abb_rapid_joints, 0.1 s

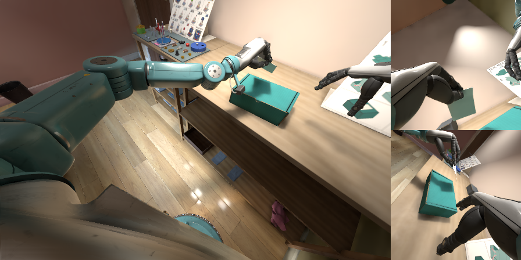R joints 95 46 -63 80 88 -69 -13, 652 -241 958, 5 4 -100, 73 68 7, 96, tips 15 -12 123, 21 106 124, 4 107 125. L joints 93 28 -90 86 138 28 -47, 713 -14 1004, 65 -61 -45, -46 16 -87, 0, tips 15 -38 124, 21 -48 125, 4 -50 124. Torso joints 187. Base. Camera 188 29 1230, 53 24 -81, 40 -92 0
T_ROB_R: MoveAbsJ [94.7,46.2,-62.9,79.8,87.9,-68.9,-12.5], vmax, fine, tool0;
T_ROB_R: g_MoveTo 96.0;
T_ROB_R: Set_thumb [15.0,-12.3,122.8];
T_ROB_R: Set_index [20.9,105.8,124.1];
T_ROB_R: Set_middle [4.3,107.0,125.1];
T_ROB_L: MoveAbsJ [93.2,27.7,-90.4,86.5,137.6,27.7,-47.1], vmax, fine, tool0;
T_ROB_L: g_MoveTo 0.0;
T_ROB_L: Set_thumb [15.0,-38.2,124.2];
T_ROB_L: Set_index [21.2,-48.4,125.0];
T_ROB_L: Set_middle [4.0,-50.5,124.5];
Set_torso [187.4];
Set_base [0.0,0.0,0.0];

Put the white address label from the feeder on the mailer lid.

T_ROB_R: MoveAbsJ [94.6,40.3,-63.5,70.8,88.8,-69.5,-19.9], vmax, fine, tool0;
T_ROB_R: g_MoveTo 95.8;
T_ROB_R: Set_thumb [15.4,-11.5,123.1];
T_ROB_R: Set_index [20.8,106.3,123.9];
T_ROB_R: Set_middle [4.4,106.8,125.1];
T_ROB_L: MoveAbsJ [92.8,23.3,-92.7,88.4,141.0,33.9,-51.3], vmax, fine, tool0;
T_ROB_L: Set_thumb [15.5,-47.3,121.0];
T_ROB_L: Set_index [20.8,-45.4,123.9];
T_ROB_L: Set_middle [4.3,-47.0,122.7];
Set_base [0.1,0.2,0.0];
